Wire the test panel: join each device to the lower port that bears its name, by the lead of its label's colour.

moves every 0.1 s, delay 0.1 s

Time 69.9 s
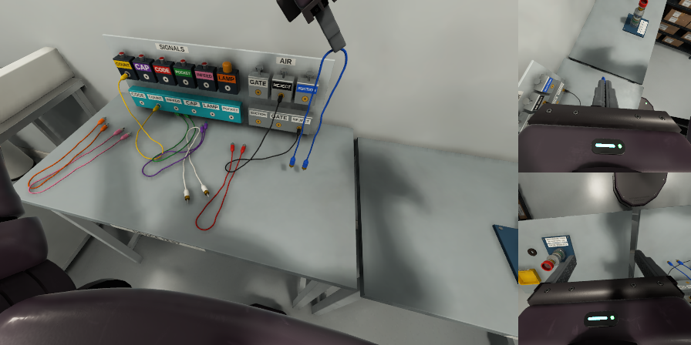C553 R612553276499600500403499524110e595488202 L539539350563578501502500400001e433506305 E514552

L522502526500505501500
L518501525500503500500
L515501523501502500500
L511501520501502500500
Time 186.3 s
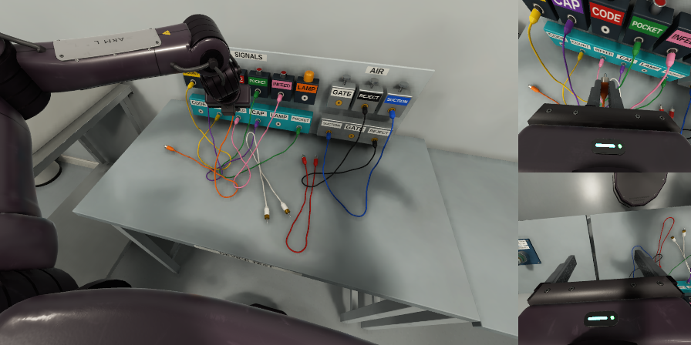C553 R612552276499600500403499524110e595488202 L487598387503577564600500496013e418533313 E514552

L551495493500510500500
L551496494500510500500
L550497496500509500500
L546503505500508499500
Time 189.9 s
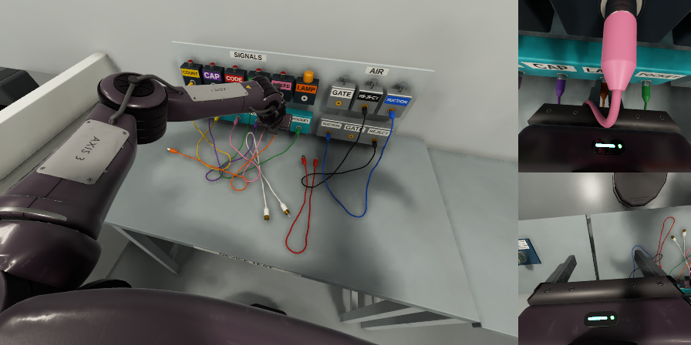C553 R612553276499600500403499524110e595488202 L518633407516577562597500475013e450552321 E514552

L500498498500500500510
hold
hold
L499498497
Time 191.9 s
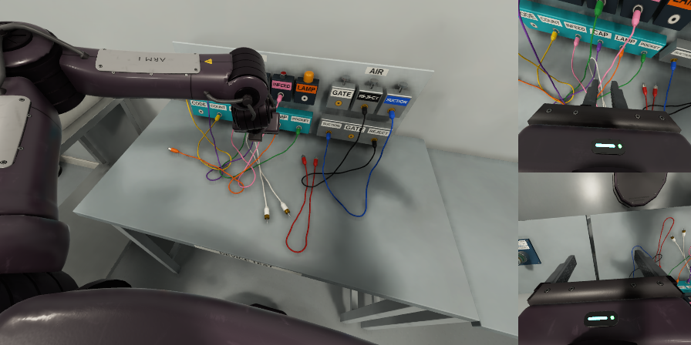C553 R612553276499600500403499524110e596488202 L498605371501576565600500498023e426533316 E514552

L471503501499482500500e509488499
L471502502500482500500e511488499
L471502501500482500500e512488499
L471502501500482501500e511488499
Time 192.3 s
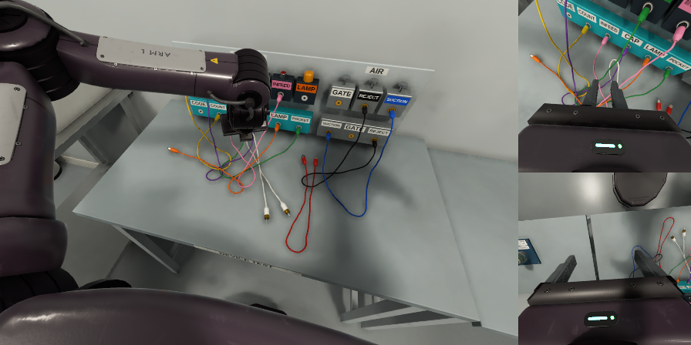C553 R612552276499600500403499524110e595488202 L487606371486577563598500522023e429528315 E514552

L471502501500482500500e511489499
L471502501500482500500e510489498
L472502502500482500500e511492499
L472502502500482500500e511493499
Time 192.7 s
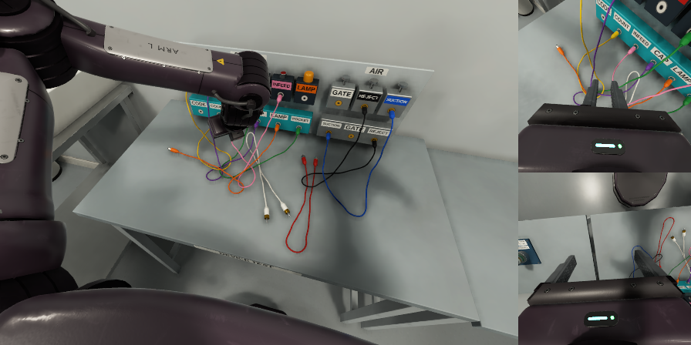C553 R612553276499600500403499523110e595488202 L473608372467577555586500551023e433522314 E514552

L471502501500482500500e510494499
L471502501500482500500e510494499
L472502501500482500500e511496500
L471502501500482500500e510497500
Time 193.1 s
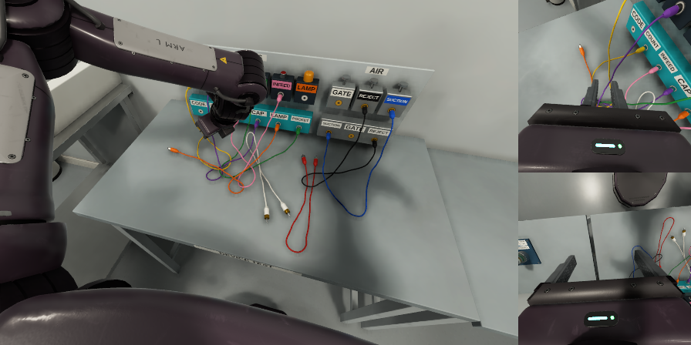C553 R612552276499600500403499524110e595488202 L460609373453577544568500573023e437519314 E514552

L471502501500483501500e510499501
L473501502500483500500e510499501
L475502501500484500500e507503502
L480501501500488500500e505505503
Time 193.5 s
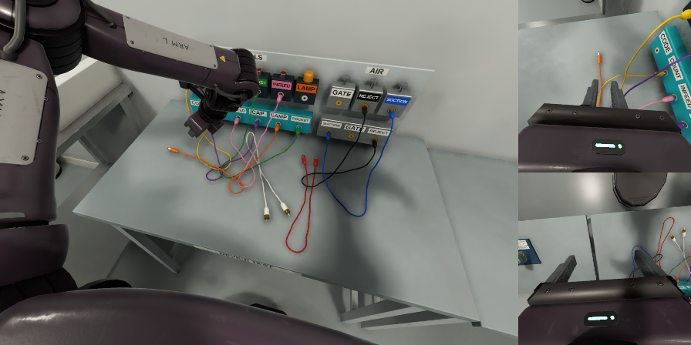C553 R612552276499600500403499523110e595488202 L449610374443577530547500588023e440518314 E514552

L485501500500492500500e505503502
L492500499500495500500e505501501
hold
hold
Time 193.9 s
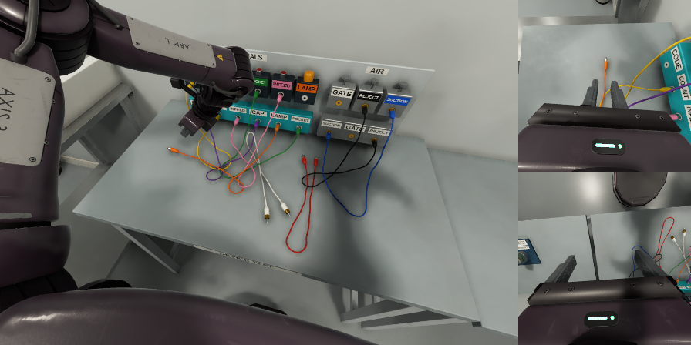C553 R612552276499600500403499524110e595488202 L445610375441577525539500592023e441518314 E514552

hold
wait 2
L498500499
hold
L498500499
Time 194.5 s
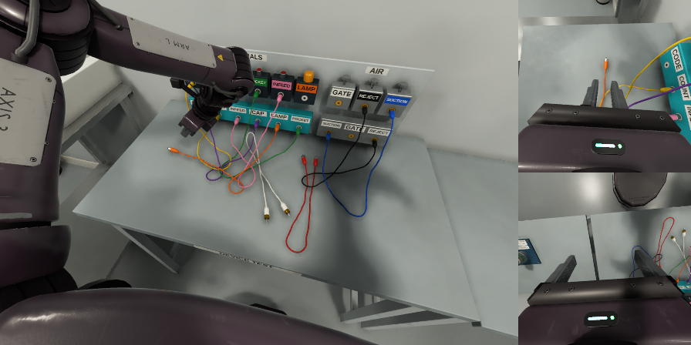C553 R612553276499600500403499524110e595488202 L445610375441577525539500592023e441518314 E514552

hold
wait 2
L493508502
L486517505
L480526509
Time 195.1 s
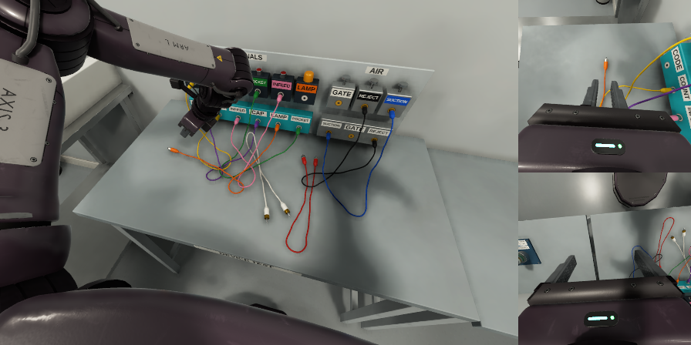C553 R612553276499600500403499524110e595488202 L443613376441577525539500592023e439521315 E514552

L476532511
L473535512e487530508
L473535513e482536507
L474534511e483537505
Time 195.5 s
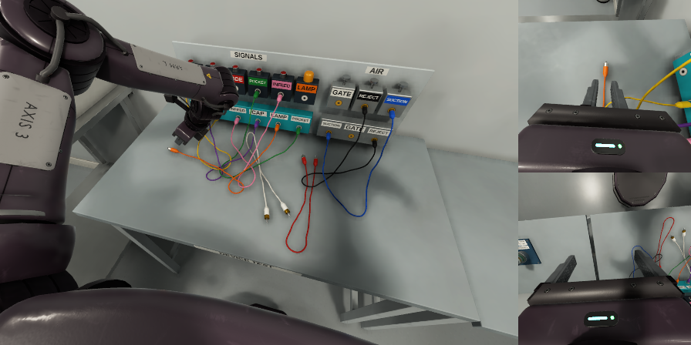C553 R612552276499600500403499524110e595488202 L432627381441577525539500592023e434533318 E514552

L476530510e487533503
L482523507e489526500
L487516505e492520499
L490512503e495516499
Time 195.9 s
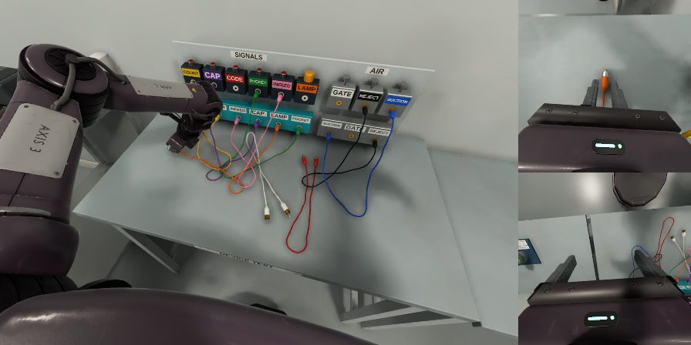C553 R612552276499600500403499524110e596488201 L423640385441577525539500592023e429545319 E514552

L492510503
hold
L499501500
L499500499
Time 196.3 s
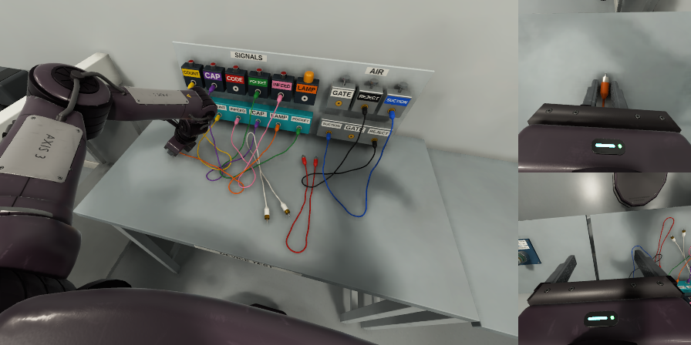C553 R612553276499600500403499523110e596488202 L420643387441577525539500592023e428548319 E514552

L499500499500501500477
hold
hold
hold
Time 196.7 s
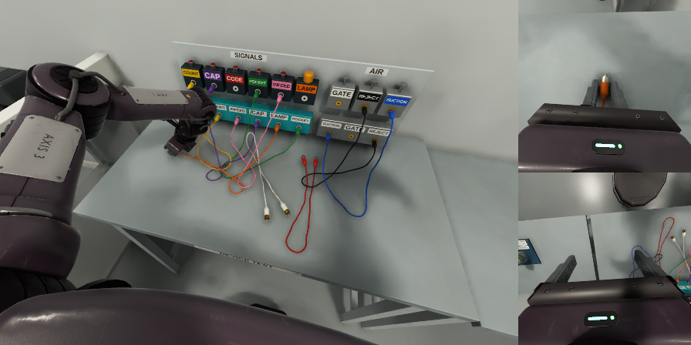C553 R612553276499600500403499523110e596488202 L420643387441577526540500592023e428548319 E514552

hold
hold
hold
hold
L502489497500503500500
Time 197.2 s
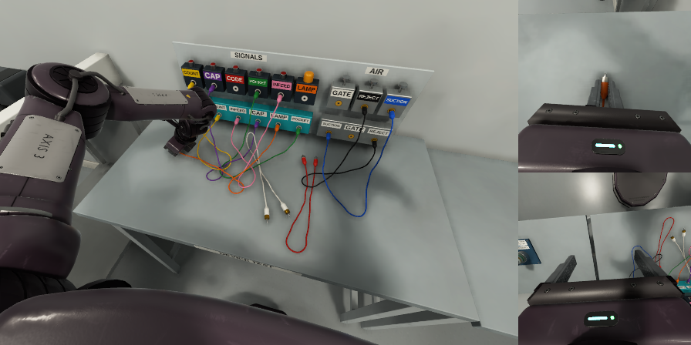C553 R612553276499600500403499524110e596488202 L420643387441577526540500592012e428548319 E514552

L506475496500507500500
L510462495500510499500
L512453493500513500500
L514449492500514500500
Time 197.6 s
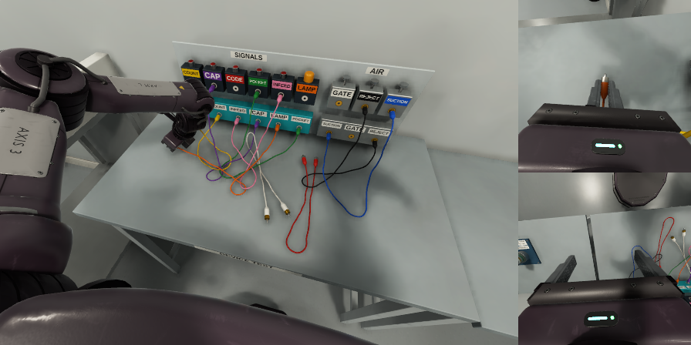C553 R612553276499600500403499524110e596488201 L424631385445577533551500586012e419537314 E514552

L518451493500515500500
L526457495500517500500e492477489
L535465497500517500500
L544475498500517500500
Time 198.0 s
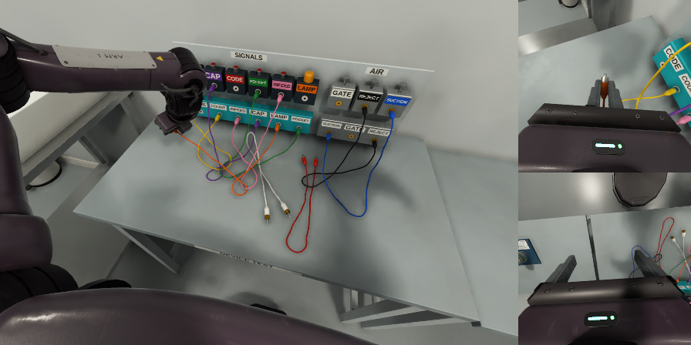C553 R612552276499600500403499524110e596488202 L434611383455577546571500571012e414526309 E514552

L550484499500517500500
L552489500500517500500
L552491500500517500500e520492506
L552491499500517500500e521492505
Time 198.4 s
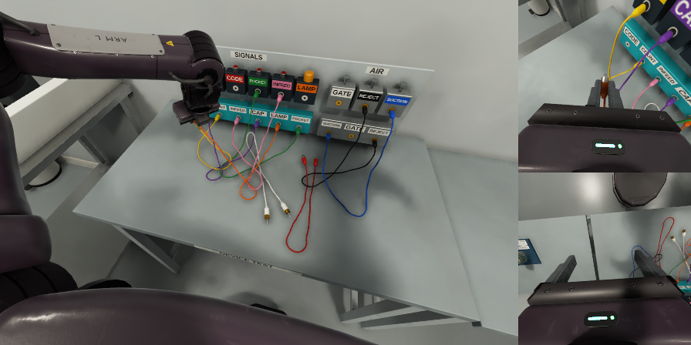C553 R612552276499600500403499524110e595488202 L453604383466577555585500553012e418524310 E514552

L552490499500517500500e520494505
L552491500500517499500e520496505
L552492500500516499500
L552491500500516499500
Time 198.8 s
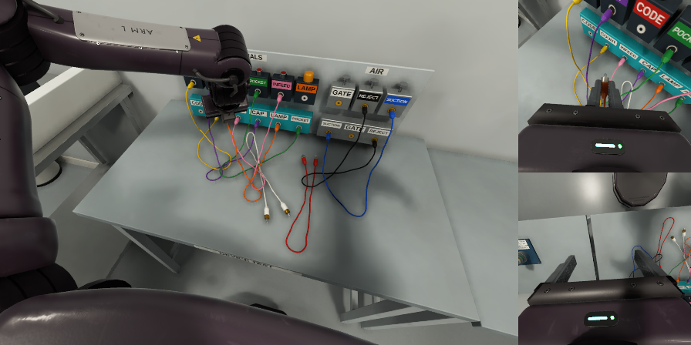C553 R612552276499600500403499524110e595488202 L480600383483577562597500526012e429520313 E514552

L551491500500517500500
L551491500501517500500
L551490500501517499500e523497502
L551490500500517499500
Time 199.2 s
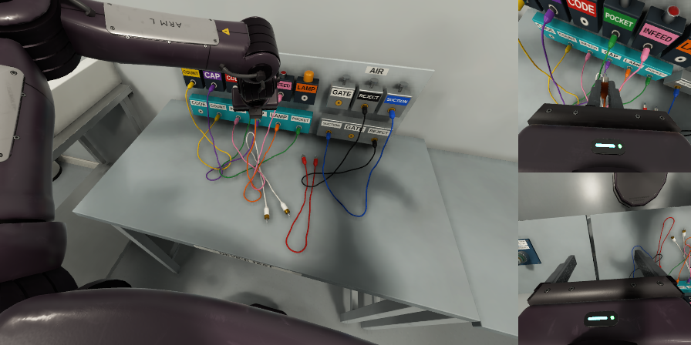C553 R612552276499600500403499524110e595488202 L503596384500577564600500500012e439519314 E514552

L551492501500516500500
L549499506500514500500
L545506513500510499500
L534513520500506499500
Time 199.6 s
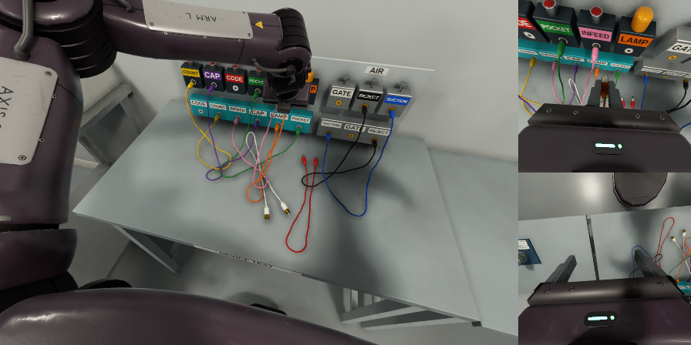C553 R612552276499600500403499524110e595488202 L526595386514577562597500478012e452521316 E514552

L523516523
L512512521
L505505517
L501501509
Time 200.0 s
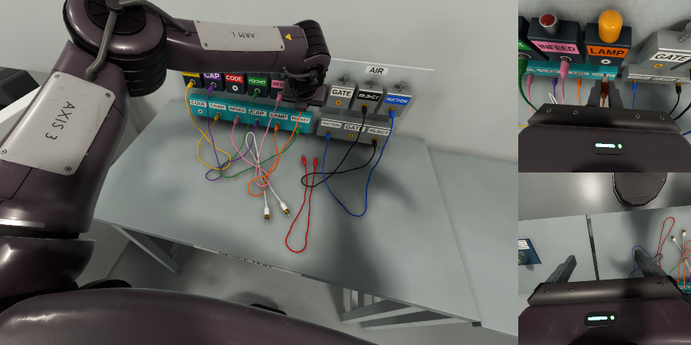C553 R611552276499600500403499524110e595488201 L536601395516577562597500474012e462528316 E514552

hold
hold
hold
hold
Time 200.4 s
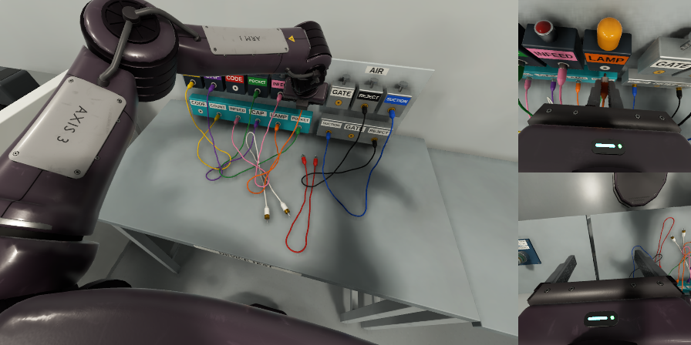C553 R611552276499600500403499524110e595488202 L536601397517577562597500474012e462528317 E514552

hold
L497499499
L497499499
hold
hold
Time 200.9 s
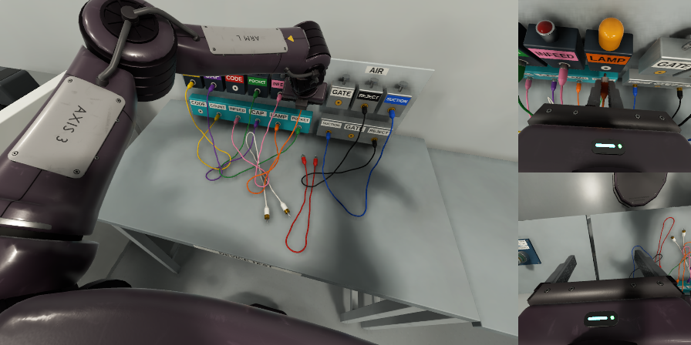C553 R611552276499600500403499524110e595488202 L536601397516577562597500474012e462528316 E514552

L500500502
L501500506
L501499507
L501499507
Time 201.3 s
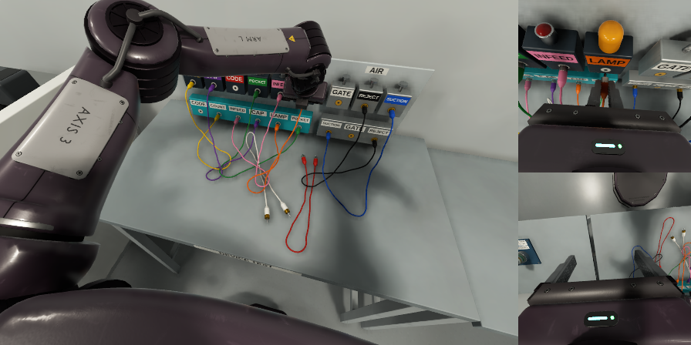C553 R611552276499600500403499524110e595488202 L536601399516577562597500475012e464529317 E514552

L501499508
L501499509
L502499514
L503499518502500499500
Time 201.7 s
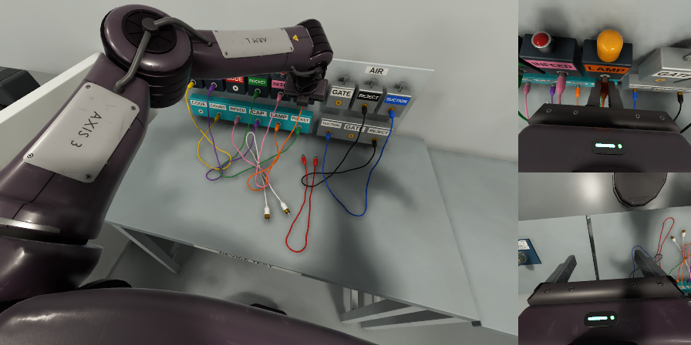C553 R611552276499600500403499524110e595488202 L537601402516577561597500474012e467531317 E514552

L502499516
L502499515
L499499507
L497499498
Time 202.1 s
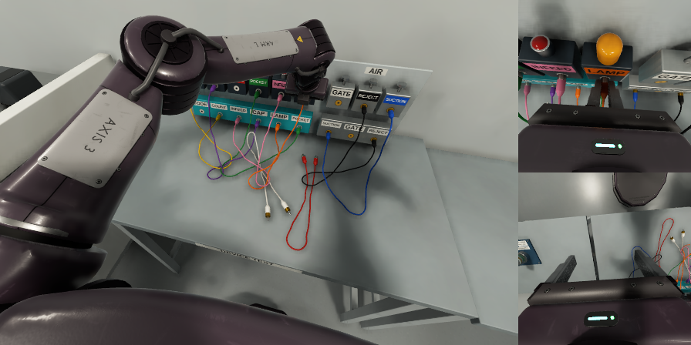C552 R612552277499600501403499524110e596488205 L538601405516578561597500474012e469532318 E514552

L497499496
hold
hold
hold
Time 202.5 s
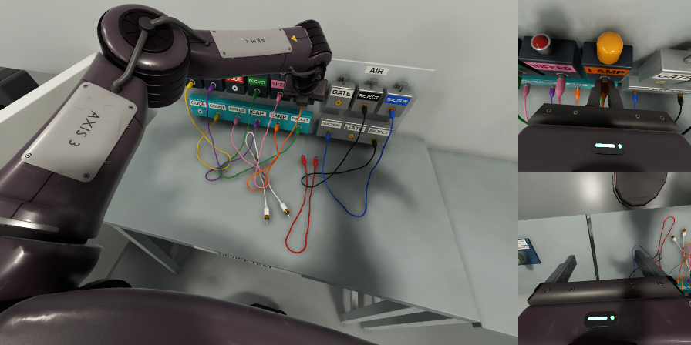C553 R611552276499600500403499524110e595488201 L537601402517576562597500474012e465531316 E514552

L498499497500500500510
hold
hold
hold
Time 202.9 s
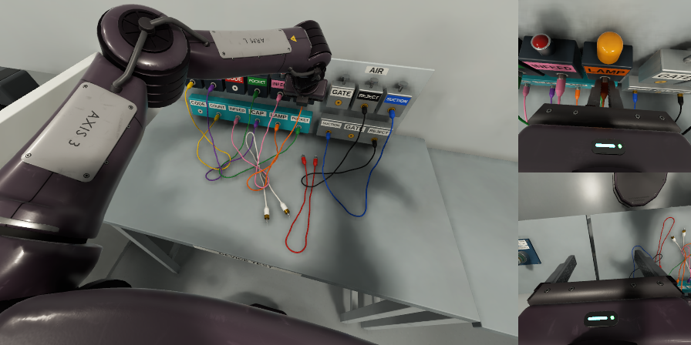C553 R611552276499600500403499524110e595488201 L537601402517576563597500474012e465531316 E514552

hold
hold
L498497498
L497490492e498491498
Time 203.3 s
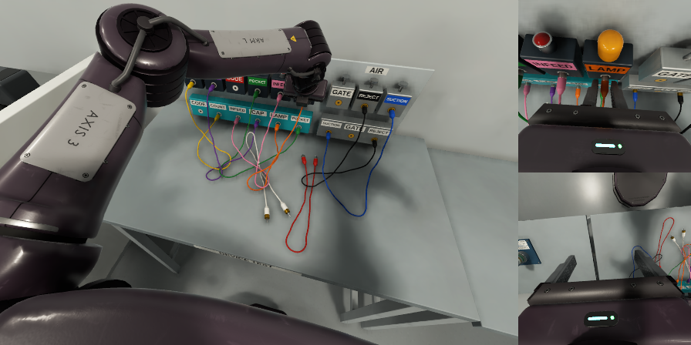C553 R611552276499600500403499524110e595488202 L537601402517576562597500474022e465530317 E514552

L494483482500501500500
L491481467499506501500
L488485456498512503500
L488495454498515503500
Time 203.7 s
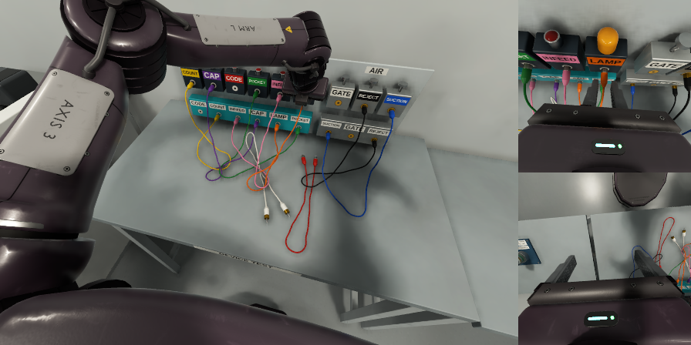C553 R611553276499600500403499523110e595488201 L535596393519577561596500470022e458524315 E514552

L490507457498517504500
L492513459497519504500e475494497
L492513459497519504500
L492512459497518504500
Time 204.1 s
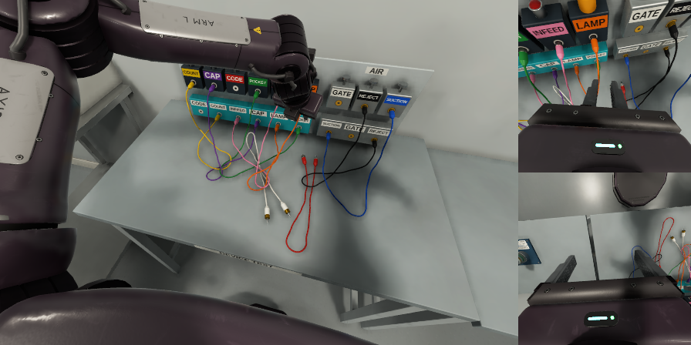C553 R612552276499600500403499524110e595488202 L531598372530580551583505444022e441518314 E514552

L491512459497518504500
L491513459497519504500
L491513459498519504500
L491513460498518504500
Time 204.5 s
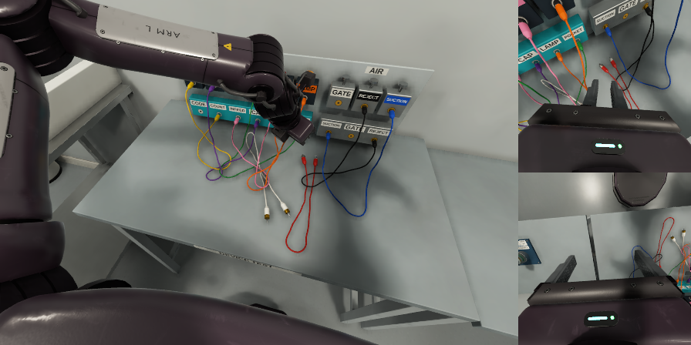C553 R612552276499600500403499524110e595488202 L528603354538584539563507423022e432518313 E514552

L492512460497518504500e488499497
L491512459497518504500e490499497
L491512459497518504500e491501498
L491513459498518504500e494503499
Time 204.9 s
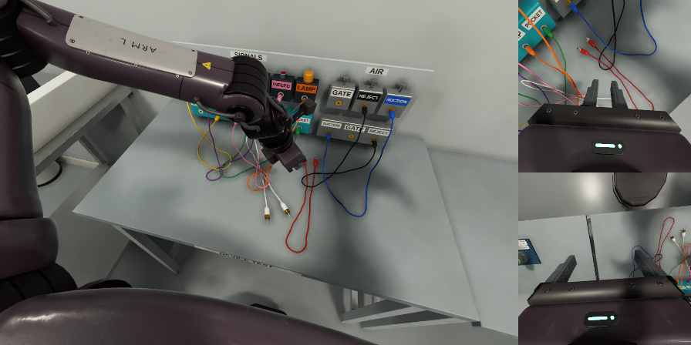C553 R612553276499600500403499523110e595488202 L524609336541588524539507408022e427518311 E514552

L492513460498519504500e496501499
L492512460497519504500e498500500
L491512459497518504500e500502501
L491513459497518504500e503501501
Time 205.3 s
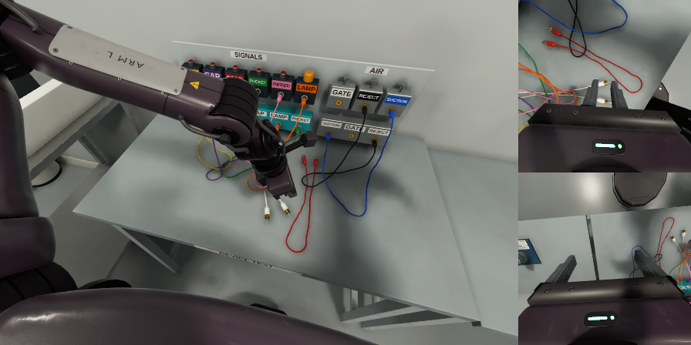C553 R612552276499600500403499524110e595488202 L521614321541591511514506401022e426518311 E514552

L492513460497518504500e506500502
L493513461498518504500
L493514463498516503500
L498517474498511502500
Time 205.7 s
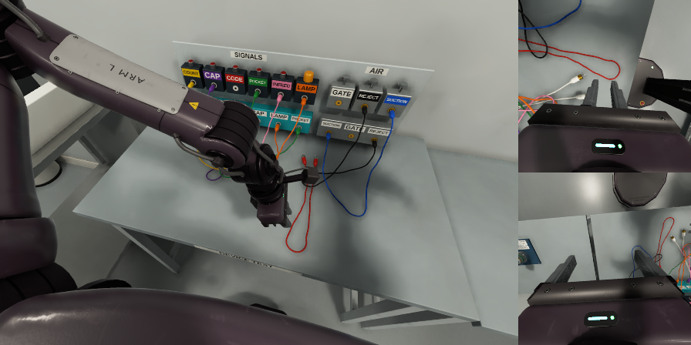C553 R612552277499600500403499524110e595488202 L518621301535593496483502401022e429519312 E514552

L502518486499506501500
L502512494
hold
hold
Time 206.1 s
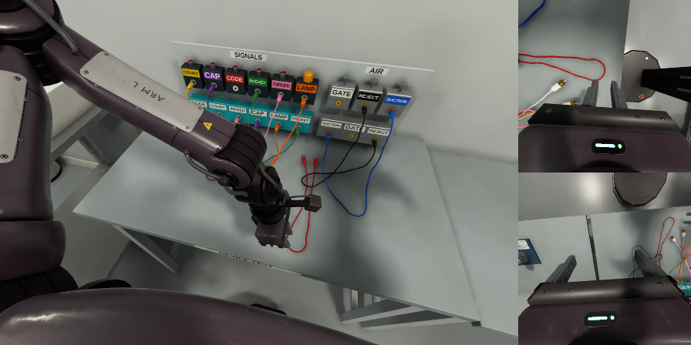C553 R612553277499600500403499524110e595488202 L518627296533594491475500403022e433522314 E514552

hold
hold
hold
L500499500
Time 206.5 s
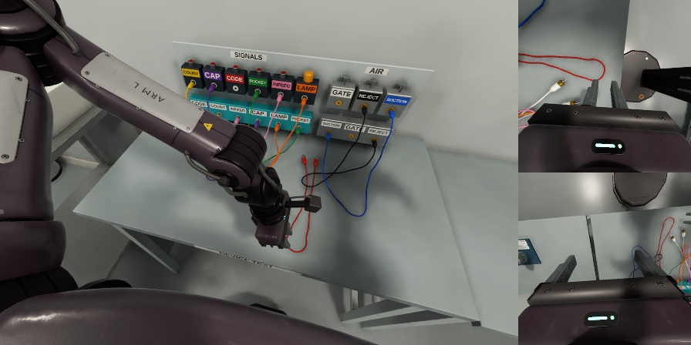C553 R612552276499600500403499524110e595488202 L518627296534594492475500403022e433522315 E514552

hold
hold
hold
L503509499
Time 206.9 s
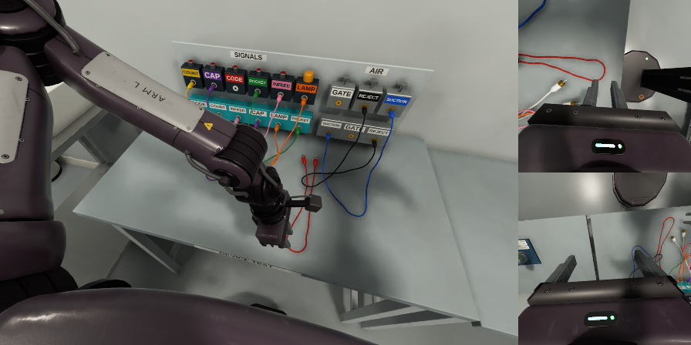C553 R612553277499600500403499524110e595488202 L519627296533594492475500403022e433522314 E514552

L507519498
L509525497
L509525497e521515507
L507521498
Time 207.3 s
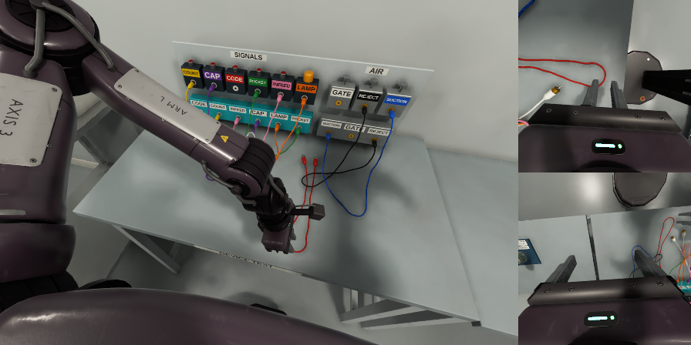C553 R612553277499600500403499524110e595488202 L523637295533594491475500403022e441528318 E514552

L504515498
L503512498
L503511498
L501507498
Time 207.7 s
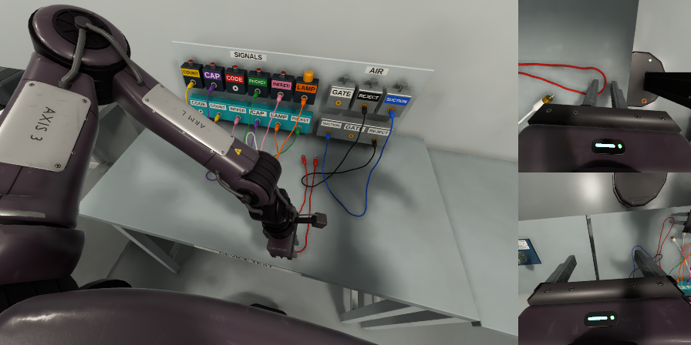C553 R612552276499600500403499524110e595488202 L525643295533594491475500403022e445532319 E514552

L500502499
L499500499500500500477
hold
hold
hold
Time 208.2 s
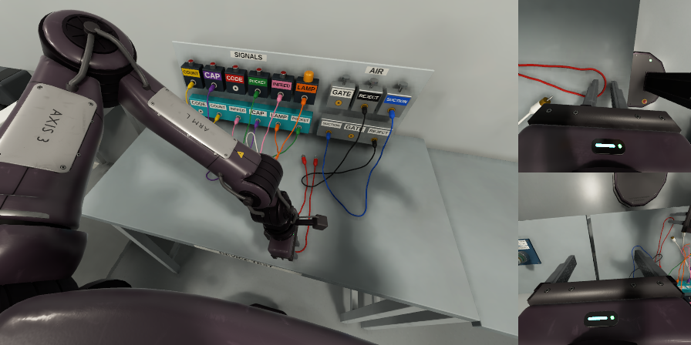C553 R612552277499600500403499524110e595488202 L525644295533594492475500403020e445533320 E514552

hold
L499500499
hold
hold
L499488499
